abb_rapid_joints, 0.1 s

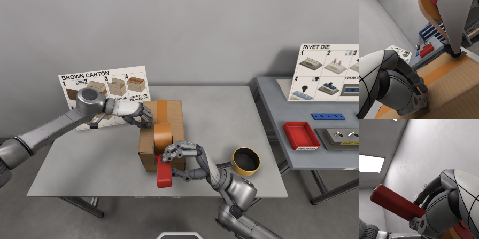R joints -7 31 -53 122 -11 26 73, 325 33 1148, -6 100 0, 65 4 75, 16, tips 16 35 134, 26 66 136, 6 68 135, -11 70 129. L joints 32 48 -48 78 -56 54 92, 569 141 992, 2 -42 -91, -6 90 -42, 3, tips 17 -42 133, 25 -61 136, 7 -61 135, -11 -61 131. Torso joints 897. Base. Head 0 52. Camera 128 0 1589, 62 0 -79, 0 -100 0
T_ROB_R: MoveAbsJ [-7.2,30.5,-52.6,122.3,-10.6,26.0,73.0], vmax, fine, tool0;
T_ROB_R: g_MoveTo 15.6;
T_ROB_R: Set_thumb [16.0,34.9,134.0];
T_ROB_R: Set_index [26.1,65.7,135.5];
T_ROB_R: Set_middle [5.9,67.8,135.2];
T_ROB_R: Set_ring [-11.4,69.8,129.4];
T_ROB_L: MoveAbsJ [32.4,47.6,-47.8,78.4,-55.6,54.4,91.7], vmax, fine, tool0;
T_ROB_L: g_MoveTo 2.5;
T_ROB_L: Set_thumb [17.2,-42.1,133.4];
T_ROB_L: Set_index [24.5,-61.0,135.6];
T_ROB_L: Set_middle [6.8,-60.6,135.3];
T_ROB_L: Set_ring [-11.5,-61.2,131.3];
Set_torso [897.1];
Set_base [0.0,0.0,0.0];
Set_head [-0.1,51.7];

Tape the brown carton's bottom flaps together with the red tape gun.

T_ROB_R: MoveAbsJ [-7.0,30.3,-53.2,118.9,-13.4,35.0,67.1], vmax, fine, tool0;
T_ROB_R: g_MoveTo 0.6;
T_ROB_R: Set_thumb [22.0,78.0,111.0];
T_ROB_R: Set_index [22.1,43.5,126.3];
T_ROB_R: Set_middle [5.7,52.7,128.5];
T_ROB_R: Set_ring [-11.4,65.2,128.4];
T_ROB_L: MoveAbsJ [32.3,47.2,-47.9,77.7,-55.6,54.4,91.1], vmax, fine, tool0;
T_ROB_L: g_MoveTo 18.7;
T_ROB_L: Set_thumb [14.3,-25.6,137.3];
T_ROB_L: Set_index [24.4,-60.5,134.9];
T_ROB_L: Set_middle [6.7,-60.9,134.8];
T_ROB_L: Set_ring [-11.4,-61.1,131.3];
Set_base [0.0,-0.1,0.0];
